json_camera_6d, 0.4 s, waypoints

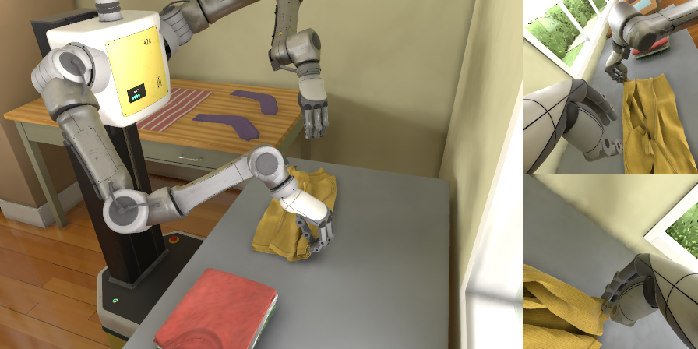R 123 158 954, 5 85 53, 90 18 -39, 0, tips 18 46 132, 24 60 135, 7 61 135, -11 58 131. L 131 -121 1109, 6 85 52, -16 -51 84, 32, tips 15 -26 134, 25 -74 135, 7 -75 135, -11 -75 131. Base. Camera 700, -5 -85 -53
{"right": {"position": [0.123, 0.158, 0.954], "rotation": [0.429, -0.495, 0.756, 0.902, 0.184, -0.391], "gripper": 0.000, "thumb": [0.018, 0.046, 0.132], "index": [0.024, 0.060, 0.135], "middle": [0.007, 0.061, 0.135], "ring": [-0.011, 0.058, 0.131]}, "left": {"position": [0.131, -0.121, 1.109], "rotation": [-0.985, 0.135, -0.109, -0.163, -0.510, 0.845], "gripper": 0.032, "thumb": [0.015, -0.026, 0.134], "index": [0.025, -0.074, 0.135], "middle": [0.007, -0.075, 0.135], "ring": [-0.011, -0.075, 0.131]}, "base": [0.000, 0.000, 0.000]}

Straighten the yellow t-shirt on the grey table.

{"right": {"position": [0.126, 0.158, 0.952], "rotation": [0.425, -0.498, 0.756, 0.903, 0.178, -0.391], "gripper": 0.000, "thumb": [0.018, 0.054, 0.129], "index": [0.023, 0.054, 0.133], "middle": [0.006, 0.058, 0.134], "ring": [-0.012, 0.057, 0.131]}, "left": {"position": [0.130, -0.119, 1.107], "rotation": [-0.985, 0.135, -0.109, -0.163, -0.510, 0.845], "gripper": 0.032, "thumb": [0.015, -0.026, 0.134], "index": [0.025, -0.074, 0.135], "middle": [0.006, -0.074, 0.135], "ring": [-0.011, -0.075, 0.131]}, "base": [0.000, 0.000, 0.000]}
